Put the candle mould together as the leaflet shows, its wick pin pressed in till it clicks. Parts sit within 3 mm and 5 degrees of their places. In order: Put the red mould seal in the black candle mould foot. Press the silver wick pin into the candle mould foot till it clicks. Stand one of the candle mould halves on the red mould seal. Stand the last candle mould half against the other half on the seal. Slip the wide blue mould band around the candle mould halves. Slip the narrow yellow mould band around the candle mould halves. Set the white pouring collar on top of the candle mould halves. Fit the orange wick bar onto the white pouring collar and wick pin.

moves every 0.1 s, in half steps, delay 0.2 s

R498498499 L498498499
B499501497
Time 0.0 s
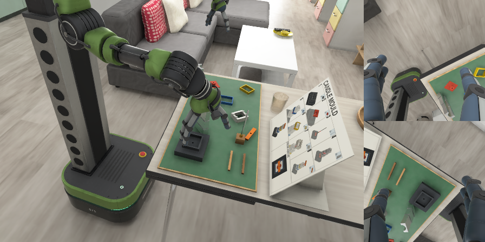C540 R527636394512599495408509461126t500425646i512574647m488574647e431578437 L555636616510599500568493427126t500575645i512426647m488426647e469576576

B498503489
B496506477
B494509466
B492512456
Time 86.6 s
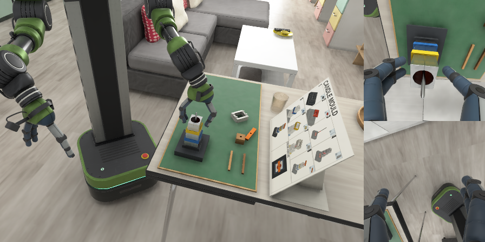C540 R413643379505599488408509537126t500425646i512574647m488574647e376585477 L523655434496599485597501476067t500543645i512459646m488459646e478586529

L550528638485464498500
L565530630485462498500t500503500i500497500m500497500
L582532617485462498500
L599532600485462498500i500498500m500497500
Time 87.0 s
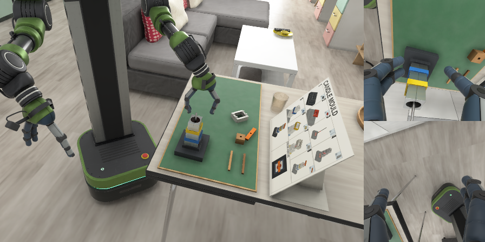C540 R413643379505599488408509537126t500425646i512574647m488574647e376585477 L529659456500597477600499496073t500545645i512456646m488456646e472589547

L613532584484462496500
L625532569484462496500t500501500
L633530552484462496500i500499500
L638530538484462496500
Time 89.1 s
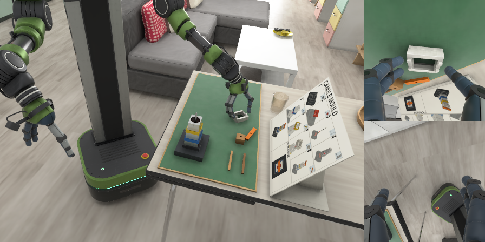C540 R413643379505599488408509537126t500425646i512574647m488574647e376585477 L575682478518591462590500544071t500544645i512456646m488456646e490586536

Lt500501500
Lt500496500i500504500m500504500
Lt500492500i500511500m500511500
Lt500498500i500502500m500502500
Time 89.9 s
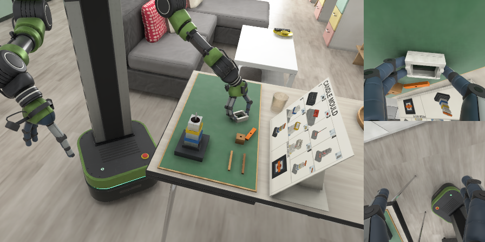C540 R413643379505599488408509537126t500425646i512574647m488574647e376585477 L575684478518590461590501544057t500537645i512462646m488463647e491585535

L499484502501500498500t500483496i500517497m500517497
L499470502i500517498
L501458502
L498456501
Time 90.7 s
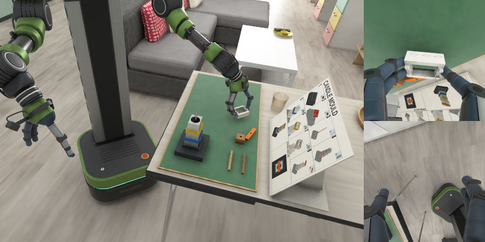C540 R413643379505599488408509537126t500425646i512574647m488574647e376585477 L575677478519591462590500544055t500536645i512463647m488463647e487587538

hold
hold
R499494502 L499492502
R499480502e501482498 L499480502e502482499
R499466502e501466498 L499464502e503466497
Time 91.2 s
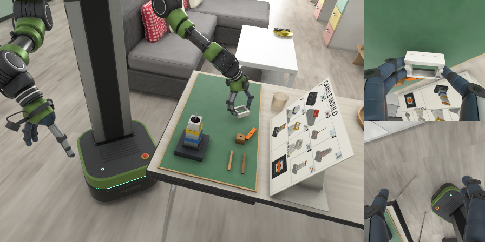C540 R413643379505599488408509537126t500425646i512574647m488574647e376585477 L575676478519591462590500544055t500536645i512463647m488463647e487587539

R499456502e501454498 L499456502e503454497
R499460502e501458498 L499460502e503458497
Re501472498 Le503472497
L500486500
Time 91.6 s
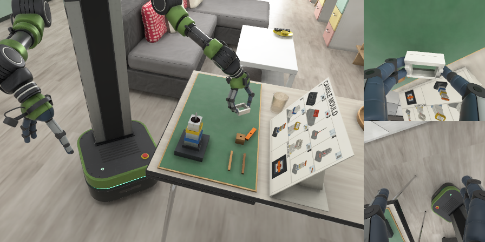C540 R413638379505599488408509537126t500425646i512574647m488574647e376580477 L575671478519591462590500544055t500536645i512463647m488463647e487581539

hold
hold
hold
hold
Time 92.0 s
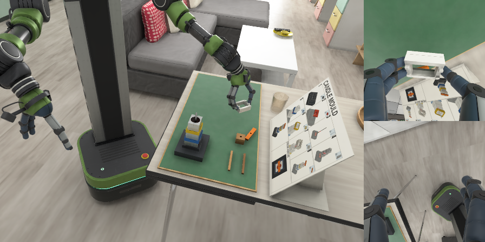C540 R413636379505599488408509537126t500425646i512574647m488574647e376578477 L575669478519591462590500544055t500536645i512463647m488463647e487579538

L488480495500494500500
L478458485500488500500
L461432471500478500500
R498498501 L450414457499472502500
L439400448499468502500
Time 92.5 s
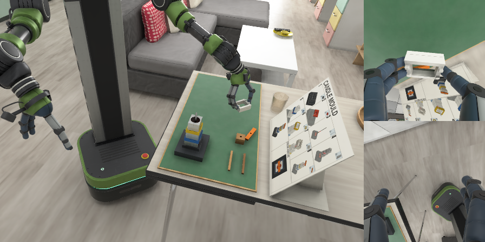C540 R413636379505599488408509537126t500425646i512574647m488574647e376578477 L573665477520591463588500547055t500536645i512463647m488463647e484580539

L433396443499464502500
L428398436501464502500
L422406431501462502500
L414420425501464502500
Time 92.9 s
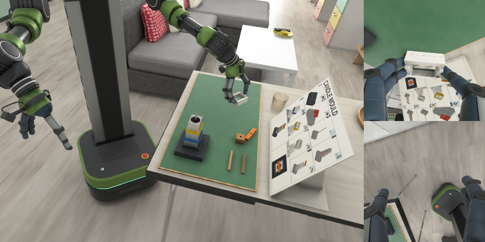C540 R413636379505599488408509537126t500425646i512574647m488574647e376578477 L564650468526590466578500562055t500536645i512463647m488463647e480580539

L407436419499462502500
L401458414499464502500
L398476409499462502500
L395490407501464502500
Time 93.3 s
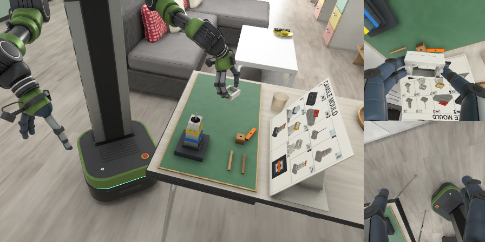C540 R413636379505599488408509537126t500425646i512574647m488574647e376578477 L551638456532591472563501577055t500536645i512463647m488463647e480579532

L395496406501462502500
L393498408501464502500
L398500411501464502500
L417518429501470502500
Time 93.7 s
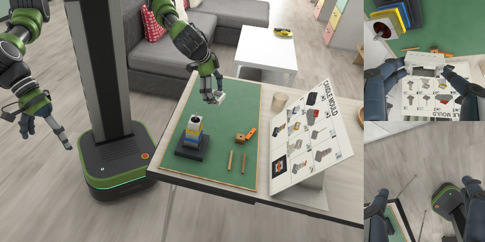C540 R413636379505599488408509537126t500425646i512574647m488574647e376578477 L534636441537591479546502589055t500536645i512463647m488463647e479575517

L442538451501478502500
L467552476499486502500
L483552490
L494536500
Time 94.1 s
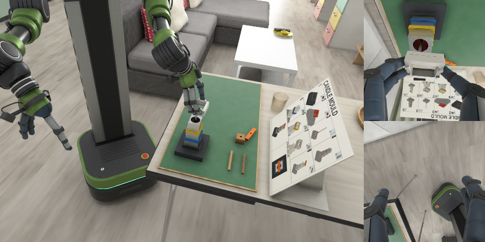C540 R413636379505599488408509537126t500425646i512574647m488574647e376578477 L522640430540591486531501595055t500536645i512463647m488463647e478568503

hold
L501506502
hold
hold
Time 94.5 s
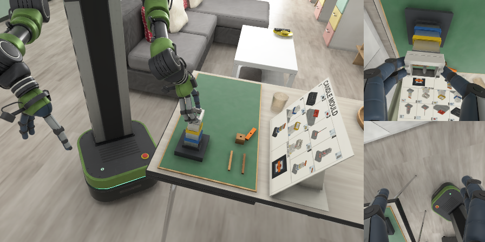C540 R413636379505599488408509537126t500425646i512574647m488574647e376578477 L520646429539591486529502596055t500536645i512463647m488463647e479566500

hold
L501502504
L501508504502500499500
L501510504
L501512504
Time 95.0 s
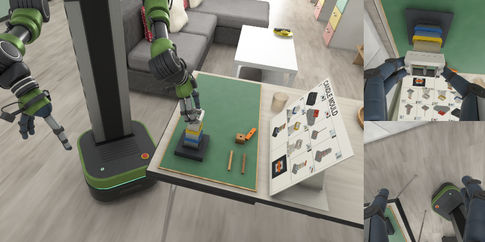C540 R413636379505599488408509537126t500425646i512574647m488574647e376578477 L520647429539591486529502596055t500536645i512463647m488463647e479566500

L501514504
L501516504
hold
hold
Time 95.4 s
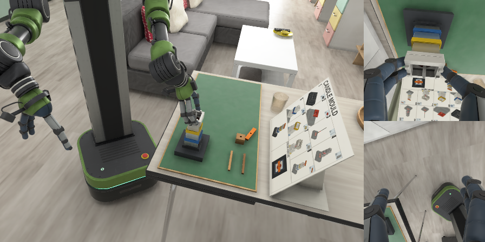C540 R413636379505599488408509537126t500425646i512574647m488574647e376578477 L521649429539591487529501596055t500536645i512463647m488463647e479564498

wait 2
Lt500485498i500514498m500514498
Lt500491501i500509500m500508500
Lt500509505i500492504m500491504
Lt500526504i500473503m500473503
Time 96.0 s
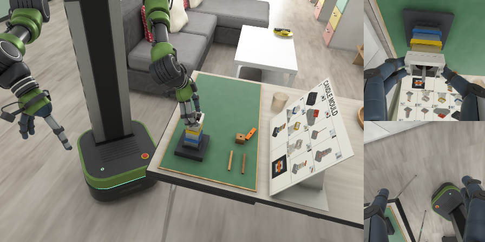C540 R413636379505599488408509537126t500425646i512574647m488574647e376578477 L521650429539591487529501596056t500537646i512463647m488463647e479564498

Lt500533500i500466500m500466500
Lt500531496i500474497m500474497
Li500484496m500484496
hold
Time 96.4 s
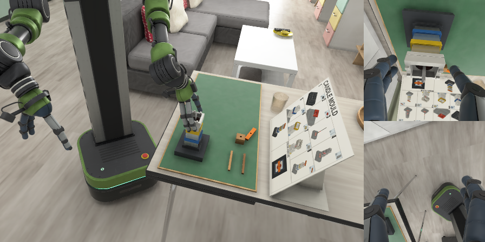C540 R413636379505599488408509537126t500425646i512574647m488574647e376578477 L521650429539591487529501596116t500566648i512434649m488434649e479564498

hold
L499476502t500496500i500503500m500503500
L501454502500504500500t500491500i500509500m500509500
L507440504502516501500t500488500i500511500m500512500
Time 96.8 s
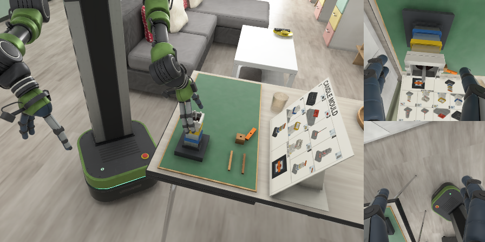C540 R413636379505599488408509537126t500425646i512574647m488574647e376578477 L521648429539591487529501596126t500572646i512429647m488429647e479564498

L517438510507530502500t500489499i500510499m500511499
L533446516511540503500t500489499i500510499m500510499
L545456521513546503500t500489500i500511500m500511500
L556468525513548503500t500488500i500512500m500512500
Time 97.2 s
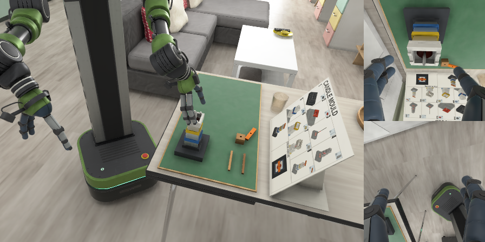C540 R413636379505599488408509537126t500425646i512574647m488574647e376578477 L523640429536592484541499591101t500560645i512441647m488442647e479569505

L562476525513550503500t500487498i500512499m500513498
L565484526513550503500t500488495i500512496m500512495
L565490526513550503500t500487489i500512490m500513489
L567492526511550501500t500494493i500506493m500506493
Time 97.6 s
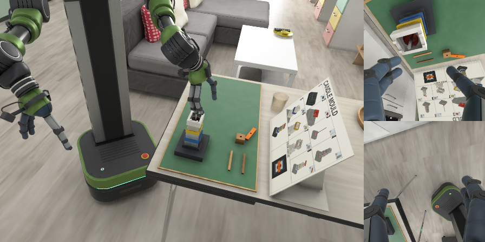C540 R413636379505599488408509537126t500425646i512574647m488574647e376578477 L532636433529594482565494576072t500545644i512455645m488457645e481572512

L567494526511550501500t500495493i500504493m500504493
L567496526511550501500t500496493i500504493m500504493
L567500526513550503500t500495493i500505493
L567504526513550503500t500495495i500505494m500504495
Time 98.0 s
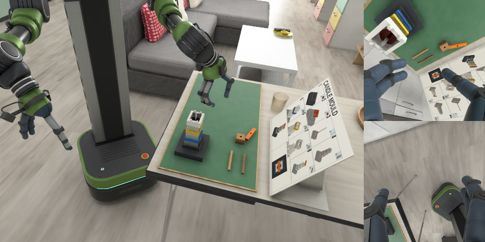C540 R413636379505599488408509537126t500425646i512574647m488574647e376578477 L543635437522596481583491554055t500536634i512464636m488465635e483574517

L566506524511550503500t500499500i500501500m500501500
L566510524511550503500t500495498i500503499m500504498
L564512525511550501500t500498500i500501500m500501500
L564516525511548501500t500496498i500503498m500503498
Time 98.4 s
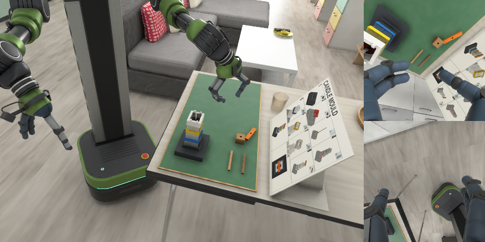C540 R413636379505599488408509537126t500425646i512574647m488574647e376578477 L553636440515597483595490528047t500532630i512468632m488469631e487575520

L562518525511548501500t500497500i500501499m500503500
L562522523511550503500t500499500i500502499m500501500
L562524523513550503500t500496499i500504499m500503500
L562528523513550503500t500499500i500501500m500501500
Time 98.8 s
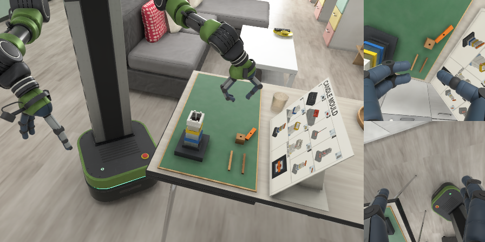C540 R413636379505599488408509537126t500425646i512574647m488574647e376578477 L563639444509599487600491500040t500528629i512470630m488472630e491574521

L559530522513550503500t500496499i500503500m500503500
L557532520511550503500t500500501i500502501
L555534521511548503500t500498500i500502500
L553536519511548501500t500501501
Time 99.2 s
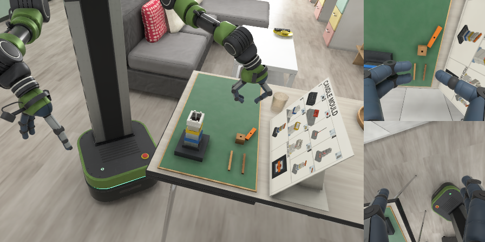C540 R413636379505599488408509537126t500425646i512574647m488574647e376578477 L574645448503600493595495468035t500526629i512474630m488475630e498571520

L548536518511546501500i500501500
L539530517509538502500
L530522513507530502500
L517512510
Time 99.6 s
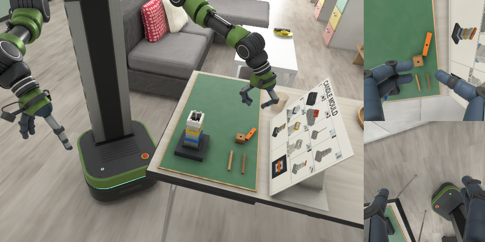C540 R413636379505599488408509537126t500425646i512574647m488574647e376578477 L581651450500600499586499448034t500526629i512474630m488475630e506567517

hold
L501502504
hold
hold
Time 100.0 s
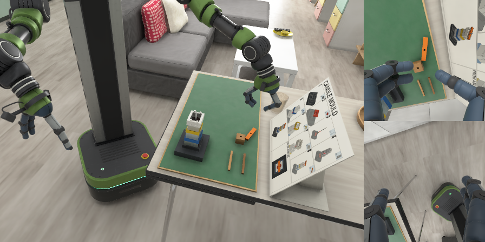C540 R413636379505599488408509537126t500425646i512574647m488574647e376578477 L583653451500600500581500442034t500526629i512475630m488475630e509565516

hold
R499502502 L499500502
R499512502e501512496 L499510502e501512498
R499528502e501530496 L499526502e501530498
R499546502e501546496 L499544502e501546498
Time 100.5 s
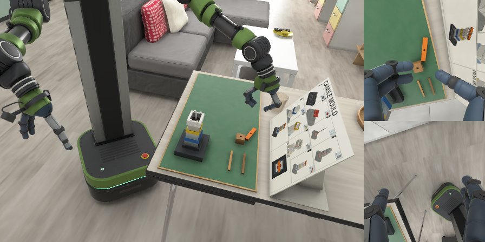C540 R413637379505599488408509537126t500425646i512574647m488574647e376578477 L584654451500600500581500442034t500526629i512475630m488475630e510565515

R498560501e501554496 L498560501e505550495
R498566501e501556496 L498566501e507550494
R498566501e501556496 L498566501e507550494
R498560501e501556496 L498558501e503554497
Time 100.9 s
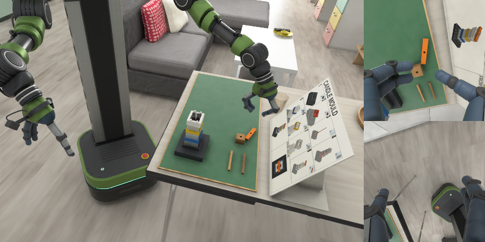C540 R413645379505599488408509537126t500425646i512574647m488574647e376587477 L583662451500600500581501442034t500526629i512475630m488475630e510573515

R499558502e501556498 L499556502e503554497
R499556502e501556498 L499556502e501554498
R499556502e501556498 L499556502e503554497
R501556502e501556496 L499556502e503554497
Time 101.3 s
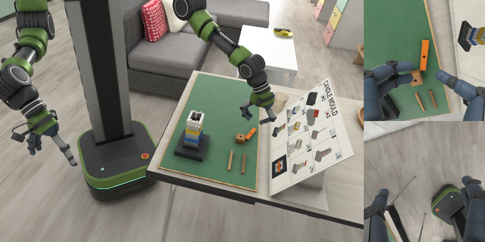C540 R413656379505599488408509537126t500425646i512574647m488574647e376596477 L584673451500600500581500442034t500526629i512475630m488475630e510582515

R501552502e501556496 L499552502e500556500
R500542500e501556498 L499542502e497560503
R498528501e501540498 L499526502e497546503
Le498524501
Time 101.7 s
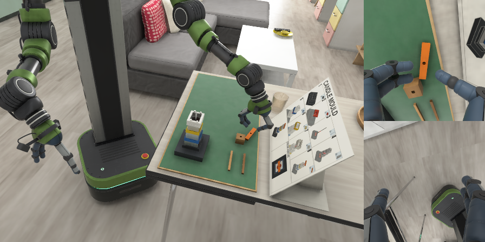C540 R414664379505599488408509537126t500425646i512574647m488574647e376605477 L584681451500600500581500442034t500526629i512475630m488475630e510591515

hold
hold
R499500502
hold
L498498501
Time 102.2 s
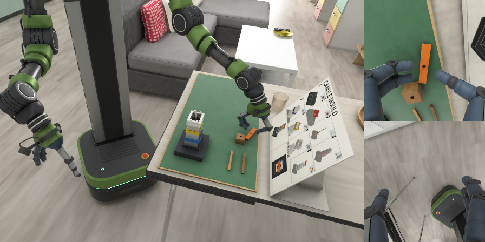C540 R413666379505599488408509537126t500425646i512574647m488574647e376608477 L584683451500600500581500442034t500526629i512475630m488475630e510595516

L498502501t500499500
L496514501499502498500t500497499i500502500m500502500
L496528501t500496500i500504500m500504500
L496536501t500498499i500502500m500501500
L498532501t500500501
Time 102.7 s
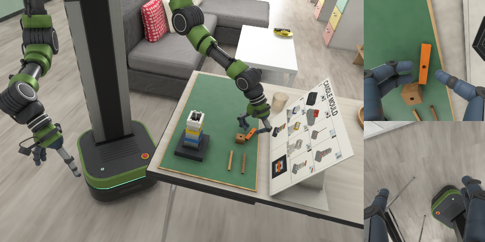C540 R413666379505599488408509537126t500425646i512574647m488574647e376608477 L583686451500600500581500441029t500523629i512477630m488477630e510594515

L498522501t500499500i500501500m500501500
Lt500500501m500500501
Lt500499500m500501500
Lt500497499i500503499m500503499
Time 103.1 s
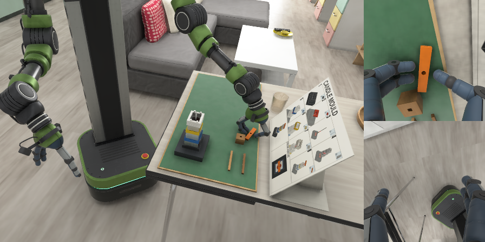C540 R413666379505599488408509537126t500425646i512574647m488574647e376608477 L584689450501600500581499441028t500522629i512478630m488477630e513591512

Lt500494497i500505498m500505498
Lt500493497i500505498m500505498
Li500504499m500504499
Lt500496499i500504499m500503499
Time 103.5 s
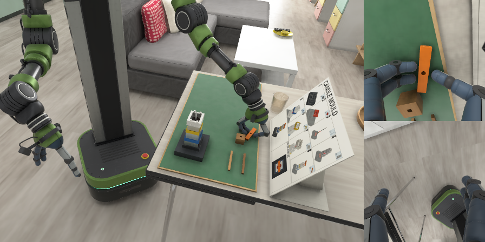C540 R413666379505599488408509537126t500425646i512574647m488574647e376608477 L583689451501600500581500441019t500518627i512482629m488481629e513591512

Lt500497500i500503500m500503500
Li500503500m500503500
Lt500498500i500503500m500503500
L499492502t500497500m500503500
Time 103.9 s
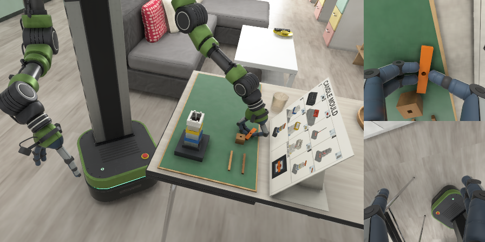C540 R413666379505599488408509537126t500425646i512574647m488574647e376608477 L583689451500600500581500441013t500514626i512485629m488484629e513591512

L499478502i500503499m500503499
L497464503t500496499i500504499m500503499
L497456503t500496498m500504499
L497458503
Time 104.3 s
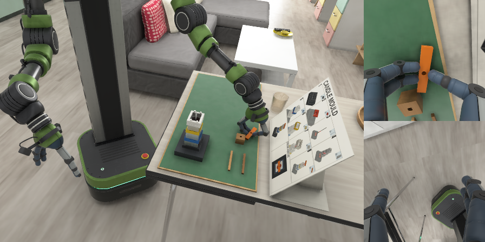C540 R413666379505599488408509537126t500425646i512574647m488574647e376608477 L583687451501600500581500441012t500514627i512485629m488485629e511593514

L499470502t500495498i500504499
hold
L499494502
Li500505498m500504498
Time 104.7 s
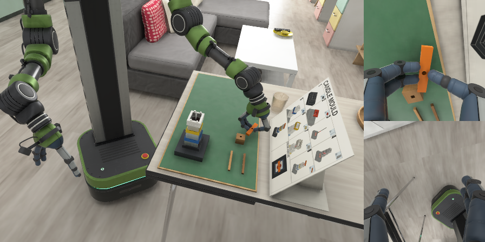C540 R413666379505599488408509537126t500425646i512574647m488574647e376608477 L583682451501600500581500441011t500514627i512485630m488485630e509595516

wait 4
L498496501
hold
hold
L496498501
hold
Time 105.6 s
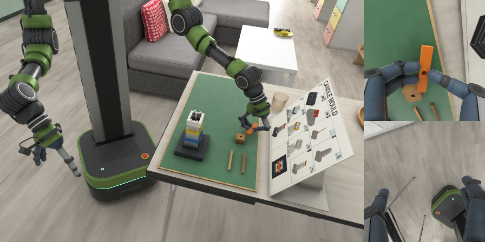C540 R413666379505599488408509537126t500425646i512574647m488574647e376608477 L583682451500600500581500441011t500514628i512486630m488485630e509596516

hold
L489478499500498500500
L480456495499494498500
L462426489499490498500
L448404485499486498500
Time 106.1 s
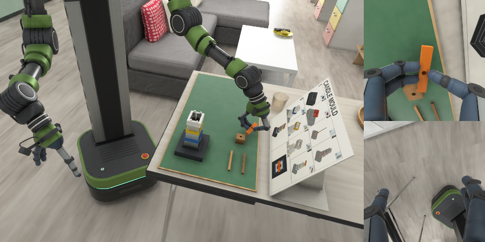C540 R413666379505599488408509537126t500425646i512574647m488574647e376608477 L581678450501600500582499443011t500514628i512486630m488485630e507597517

L437390479499484498500
L428386477499484496500
L421388473499482496500
L412392471499482498500
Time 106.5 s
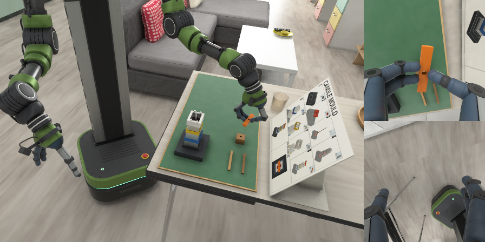C540 R413666379505599488408509537126t500425646i512574647m488574647e376608477 L573663447503600499586498449011t500514628i512486630m488485630e498602520

L405400467499482498500
L396412465499482498500
L387432461499482498500
L378450460499482498500
